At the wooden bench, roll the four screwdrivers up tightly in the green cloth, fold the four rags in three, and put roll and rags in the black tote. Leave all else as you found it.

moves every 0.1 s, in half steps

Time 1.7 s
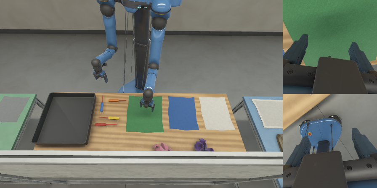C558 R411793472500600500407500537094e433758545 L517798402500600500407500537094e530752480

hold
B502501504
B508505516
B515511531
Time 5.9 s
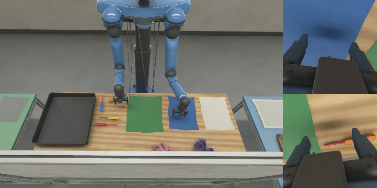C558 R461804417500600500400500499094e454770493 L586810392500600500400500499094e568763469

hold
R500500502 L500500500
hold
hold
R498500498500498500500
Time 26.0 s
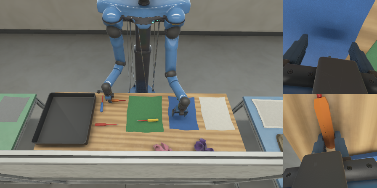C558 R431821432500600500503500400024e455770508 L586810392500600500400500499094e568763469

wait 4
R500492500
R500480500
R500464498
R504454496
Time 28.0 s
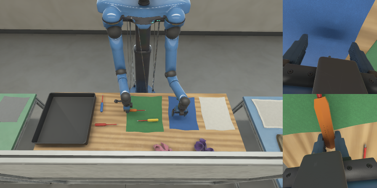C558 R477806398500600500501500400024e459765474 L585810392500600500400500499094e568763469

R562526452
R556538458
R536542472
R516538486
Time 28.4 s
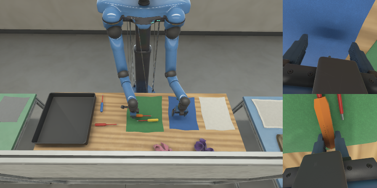C558 R489814389499600501500501400024e465761465 L586810392500600500400500499094e568763469

R504534496
R500528502
R500520502
R500512500
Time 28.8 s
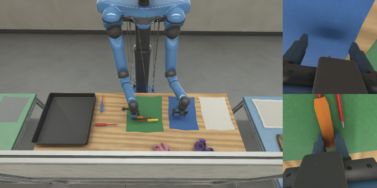C558 R489820389500600500500500400024e465761465 L585810392500600500400500499094e568763469

hold
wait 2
R500500502500500500510
hold
hold
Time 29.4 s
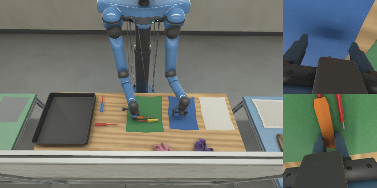C558 R489821389500600500500500400024e465761465 L585810392500600500400500499094e568763469

hold
hold
R498500500500500500497
hold
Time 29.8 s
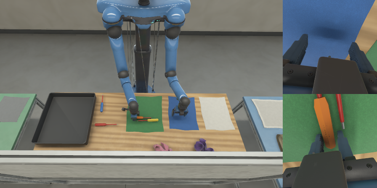C558 R489821389500600500500500400034e465761465 L586810392500600500400500499094e568763469

hold
R500498500500500500496
R500498500500500500509
hold
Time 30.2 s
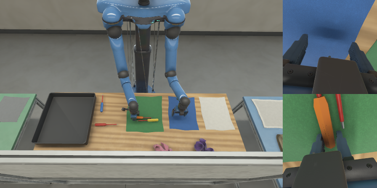C558 R489821389500600500500500400030e465761465 L585810392500600500400500499094e568763469

hold
hold
hold
hold
hold
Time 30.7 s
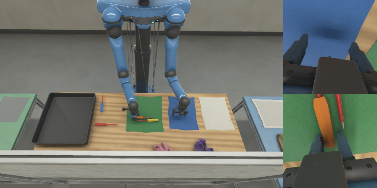C558 R489821389500600500500500400033e465761465 L585810392500600500400500499094e568763469

R500492500
R500482500
R500470502
R498460502500502500504
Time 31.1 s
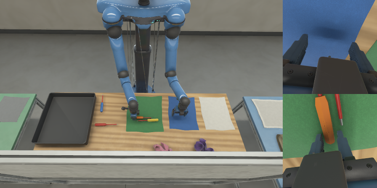C558 R489816389500600500499500400033e465761465 L585810392500600500400500499094e568763469

R484456504500512500500
R466458508500524500508
R446468514500530500500
R436478514500532500500
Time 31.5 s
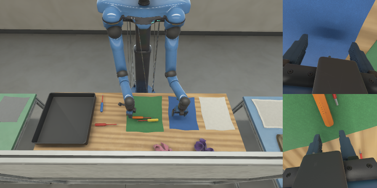C558 R480808391500600500481500402041e462762467 L586810392500600500400500499094e568763469

R438490514500534500500
R444496512500534500500
R448500512500532500500
R450500512500532500500
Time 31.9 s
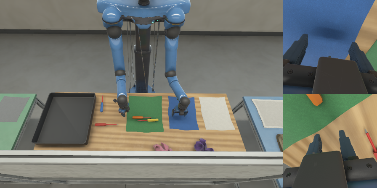C558 R468807393501600500457500410041e458764471 L585810392500600500400500499094e568763469

R450500512500532500503
R450500512500532500500
R450500512500532502500
R450500510500534502500
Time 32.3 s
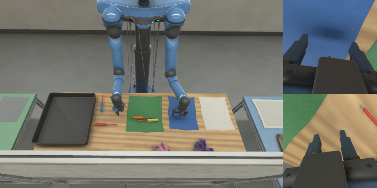C558 R457807396500600499436500423044e454765474 L585810392500600500400500499094e568763469

R452500510502534500500
R452498512500532500500
R452498512500532500500
R452500512500532500503
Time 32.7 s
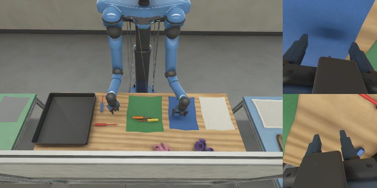C558 R446807398501600500419500442044e452766476 L585810392500600500400500499094e568763469

R450500512500532500500
R450500510500532502504
R452500510500532502500
R452500512500532500500
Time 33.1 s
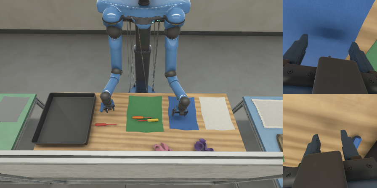C558 R436807400500600500407500463048e449766477 L585810392500600500400500499094e568763469

R450498512500532500500
R448498512500532500500
R448500512500532500500
R448502512500532500503
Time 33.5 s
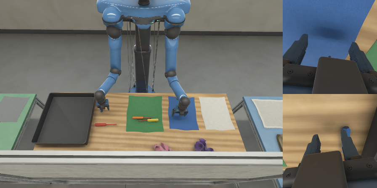C558 R424807403500600499401500487048e446767478 L585810392500600500400500499094e568763469

R448510512500520502500
R448518512500508502500
R460520508
R476514504
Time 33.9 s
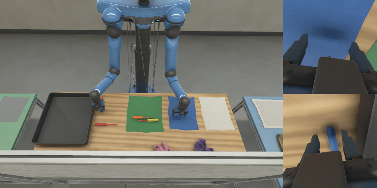C558 R414811405500600499400500494051e444766478 L585810392500600500400500499094e568763469

R490506504
R498502502
hold
hold
hold
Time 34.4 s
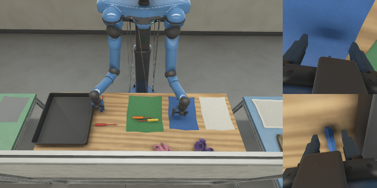C558 R414811405500600499400500494051e443766479 L585810392500600500400500499094e568763469

hold
R500504500
R500512500
R502524502502500500500
R502530502
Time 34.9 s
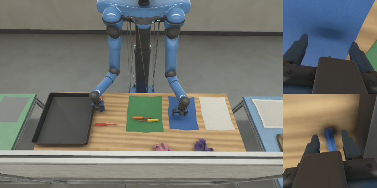C558 R414814405500600500400500494051e443766479 L585810392500600500400500499094e568763469

R502532502
R500530500
R500522500
R500512500
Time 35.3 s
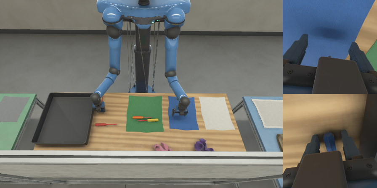C558 R414821405500600500400500494051e444767479 L585810392500600500400500499094e568763469

hold
R500502500
R500500500500500498460
R500500500500500498460
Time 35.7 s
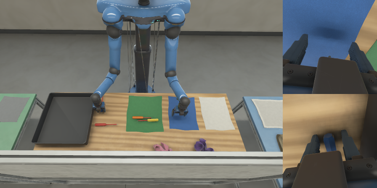C558 R414821405500600500400500494051e444767479 L585810392500600500400500499094e568763469

R500500500500500500460
hold
hold
R500500500500500500460
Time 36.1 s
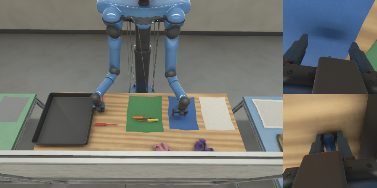C558 R414821405500600500400500494025e444767479 L585810392500600500400500499094e568763469

hold
hold
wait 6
R500492500
R500482500
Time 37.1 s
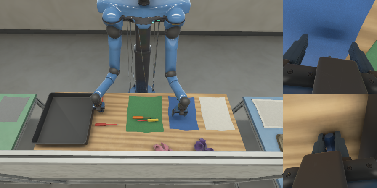C558 R414821405500600500400500494024e444767479 L585810392500600500400500499094e568763469

R500468500
R502458500
R518458500
R540464498
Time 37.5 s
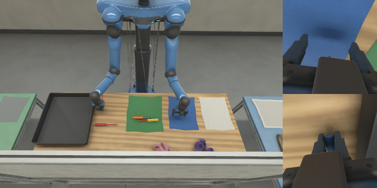C558 R415813405500600500400500494024e444767479 L585810392500600500400500499094e568763469

R570472494
R594476491
R604480491
R604484493500498498500
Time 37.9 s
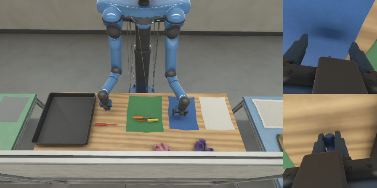C558 R434807403499600500400499494024e449767480 L585810392500600500400500499094e568763469

R590490492500492498500
R574496494500484498500
R562498494500476498500
R558500494500472500500
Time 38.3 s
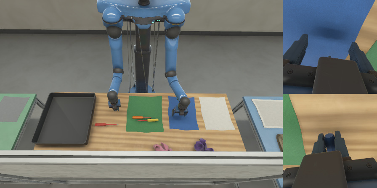C558 R451806402500600500402500483024e452767479 L585810392500600500400500499094e568763469

R554500496500472500500
R552500496500472500500
R550498496500470498500
R548498496500470498500
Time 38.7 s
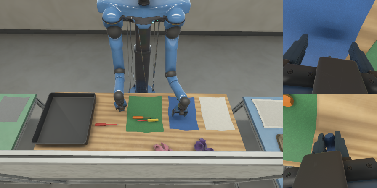C558 R463806401500600500408500461024e455767478 L586810392500600500400500499094e568763469

R546498496500470500500
R544498496500470500500
R542500496500472500500
R540500496500472500500
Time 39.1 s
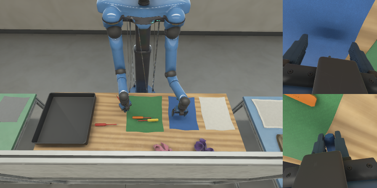C558 R473806400500600500419500442024e458766476 L585810392500600500400500499094e568763469

R540498496500470498500
R540498496500470498500
R540498496500472500500
R540498496500472500500
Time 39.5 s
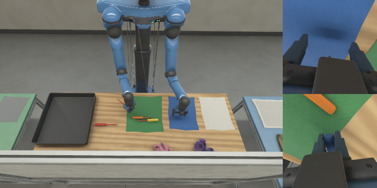C558 R482806399500600500434500425024e461765474 L585810392500600500400500499094e568763469

R540500498500470500500
R540500498500470500500
R538498496500472500500
R540498496500472500500
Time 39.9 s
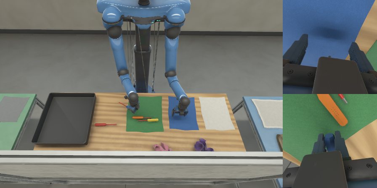C558 R490806398500600500452500412024e464764472 L585810392500600500400500499094e568763469

R542498496500470498500
R542500496500470498500
R544500496500472500500
R544498496500472500500
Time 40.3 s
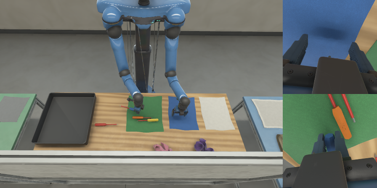C558 R500806398500600501473501404024e468762469 L585810392500600500400500499094e568763469

R546498496498470500500
R548500496500470500500
R552498496500474500500
R556500496500480498500
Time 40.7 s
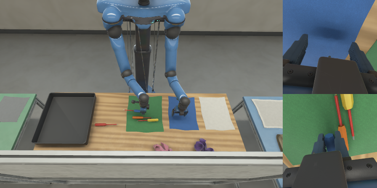C558 R511806397500600500495500400024e473760466 L585810392500600500400500499094e568763469

R564506494500488498500
R574512492
R580518492
R578522494
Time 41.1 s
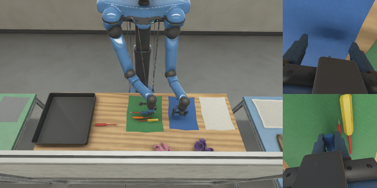C558 R527809395500600501500501400024e481755461 L585810392500600500400500499094e568763469

R566526494498500500500
R550526496
R528526498
R510526500
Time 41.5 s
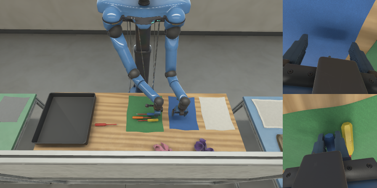C558 R538815394500600500500500400024e488749457 L586810392500600500400500499094e568763469

R502524500
R500524500
R498518500
R498512500
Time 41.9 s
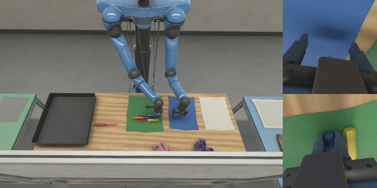C558 R538820394501600500500500400024e489749456 L585810392500600500400500499094e568763469

hold
hold
hold
R500500502500500500510
hold
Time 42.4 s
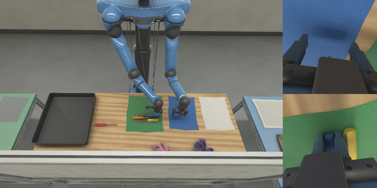C558 R538821394501600500500500400024e489749456 L585810392500600500400500499094e568763469

hold
hold
hold
hold
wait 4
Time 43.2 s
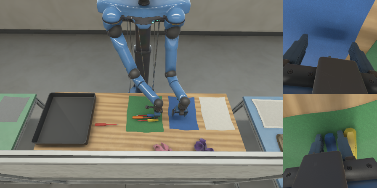C558 R538821394500600500500500400034e489749456 L585810392500600500400500499094e568763469

R500492500
R500482500
R500468500
R496458500500500500503
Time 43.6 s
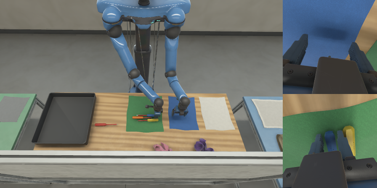C558 R538817394501600500500500400034e489749457 L585810392500600500400500499094e568763469

R480458496
R458462492500500500506
R428468488
R406476484
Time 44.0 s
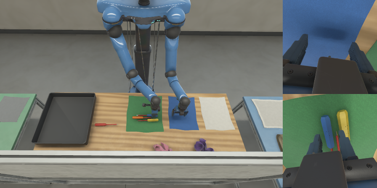C558 R529809392501600500500500400040e483753458 L586810392500600500400500499094e568763469

R402486483502498502500
R406494484
R406500484
R404500483500500500503
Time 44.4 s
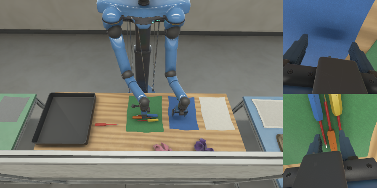C558 R508807389500600500501500400040e473757460 L585810392500600500400500499094e568763469

R402500483
R400500483500500502505
R396500481
R394500479
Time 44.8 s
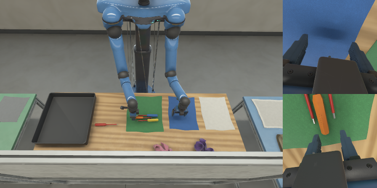C558 R485807385500600500501500400045e464759461 L585810392500600500400500499094e568763469

R396500481500498500500
R396498481
R396498481
R398500481500500502503
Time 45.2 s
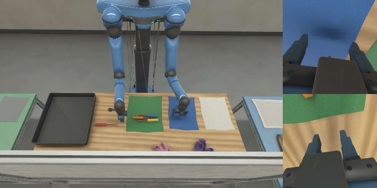C558 R462807381501600501502501400045e456759459 L585810392500600500400500499094e568763469

R400500483
R402498483498498502504
R404500483
R408500484
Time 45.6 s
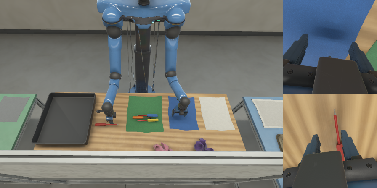C558 R441807377500600500503500400049e448757456 L585810392500600500400500499094e568763469

R412498484
R418498486
R424502488
R430506488
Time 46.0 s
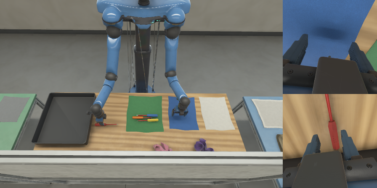C558 R422807373500600500503500400049e441753451 L585810392500600500400500499094e568763469

R436512490
R442518490
R458516492
R476510496
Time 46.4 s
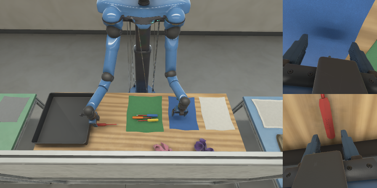C558 R410811371500600500503500400049e435749447 L585810392500600500400500499094e568763469

R490502498
hold
R500500502500500500500
hold
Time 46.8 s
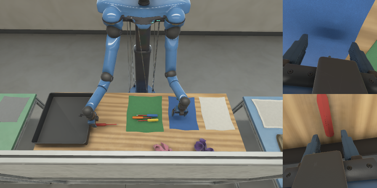C558 R409811371500600500503500400049e434749447 L586810392500600500400500499094e568763469

R500500500
R502504500
R504508500
R504516502
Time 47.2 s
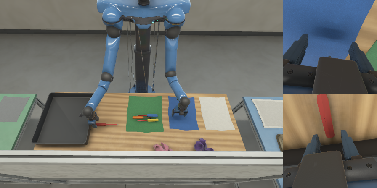C558 R409812371500600500503500400049e434749447 L585810392500600500400500499094e568763469

R504524502
R504528502
R502526500
R500524500
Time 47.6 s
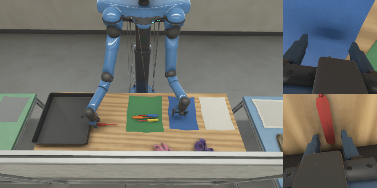C558 R410818371500600500503500400049e434749446 L585810392500600500400500499094e568763469

R500520502
R500514500
R500508500
hold
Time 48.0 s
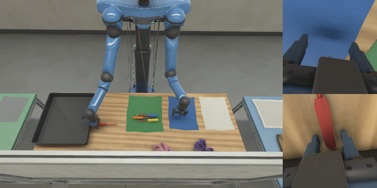C558 R410821371500600500503500400049e434748446 L585810392500600500400500499094e568763469

hold
R500502500500498500460
R500502500500498500460
R500502502500500500460
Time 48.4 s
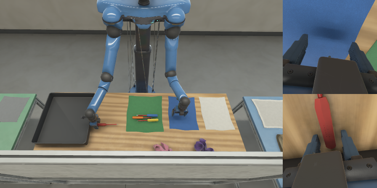C558 R410821371500600500504500400044e434748446 L586810392500600500400500499094e568763469

hold
R500502500500500500464
hold
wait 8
R500494500
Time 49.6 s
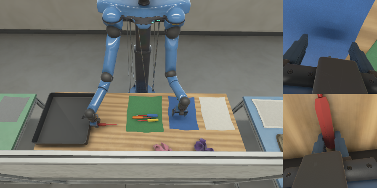C558 R410821371500600500504500400024e434748446 L585810392500600500400500499094e568763469

R500484500
R500468500
R504458502
R516456506
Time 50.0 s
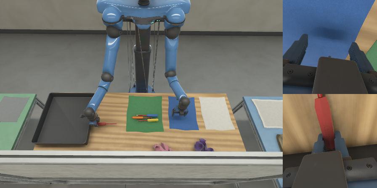C558 R410816371500600500504500400024e435749447 L585810392500600500400500499094e568763469

R536460512
R562464522
R584470530
R590480532
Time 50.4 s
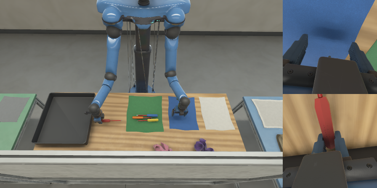C558 R422808376500600500504500400024e441755454 L585810392500600500400500499094e568763469

R588490530502502498500
R584496528
R582500528
R584500530500502500500
